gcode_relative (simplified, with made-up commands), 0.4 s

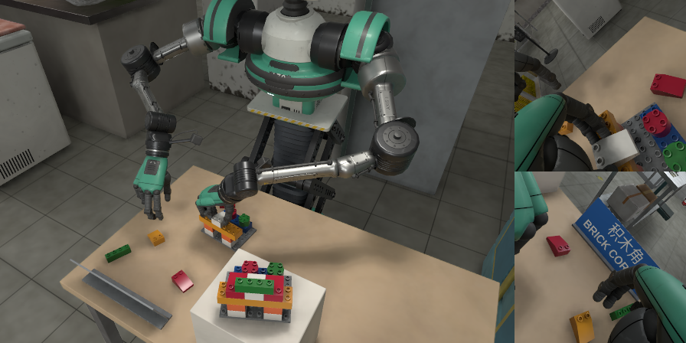R 499 -158 107, 0 1 -100, 96 28 0, 54, tips 15 12 124, 24 81 126, 6 81 125, -10 40 66, -21 40 59. L 446 -16 85, 0 -1 -100, 14 99 -1, 28, tips 15 -25 124, 23 -68 125, 6 -68 125, -10 -43 56, -22 -42 51. Base. Camera 1020 410 812, -68 -37 -63, -47 88 0

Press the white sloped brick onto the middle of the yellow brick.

T1 G91 G1 X41.7 Y45.5 Z-11.9 A-0.4 B0.6 C18.8 S54.3
T2 G91 G1 X-1.4 Y1.6 Z9.7 A0.0 B0.0 C0.0 S34.8
T2 M100 (thumb) 0.0 5.0 0.2
T2 M100 (index) 0.1 -4.4 -0.2
T2 M100 (middle) 0.1 -4.8 0.2
